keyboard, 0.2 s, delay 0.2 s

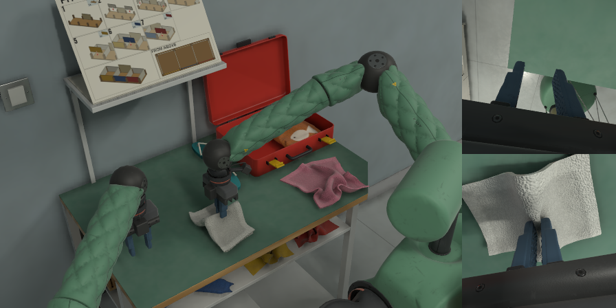R -66 1112 1263, 0 100 0, 61 0 -80, 8. L -269 1036 1050, 1 100 0, 83 0 56, 36. Camera 1978, -2 58 81, 100 3 0

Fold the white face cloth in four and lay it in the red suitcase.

R> d6 r20 w5 x3
